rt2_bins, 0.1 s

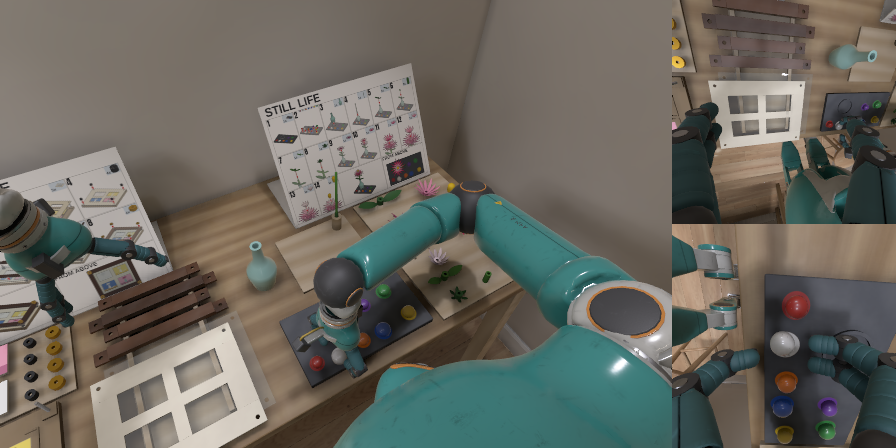R 320 -14 38, 0 1 -100, 99 12 0, 44, tips 0 -31 130, 12 30 131, -12 30 131. L 479 273 265, 2 -24 -97, 0 -97 24, 126, tips 0 75 145, 12 -74 147, -12 -74 147. Base. Camera 46 133 750, 59 -31 -75, -48 -88 -1

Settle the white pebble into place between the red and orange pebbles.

0 128 128 123 128 128 128 189 128 128 128 128 128 128 128 128 128 128 128 128 128 128 128 0 128 128 128 128 128 128 128 128 128 128 128 128
